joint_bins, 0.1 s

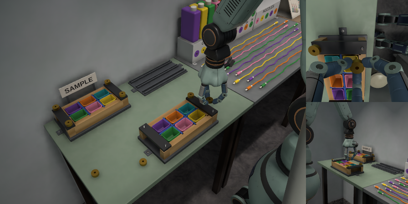R joints 4 6 137 2 27 -155, 296 -23 904, 0 1 -100, -85 52 0, 18, tips 0 -17 145, 15 9 145, -14 8 146. Torso joints 251. Base. Camera -93 534 1496, 59 -46 -67, -65 -76 -5

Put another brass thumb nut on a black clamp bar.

130 129 130 129 124 118 37 128 128 128 128 128 128 128 128 128 128 128 128 128
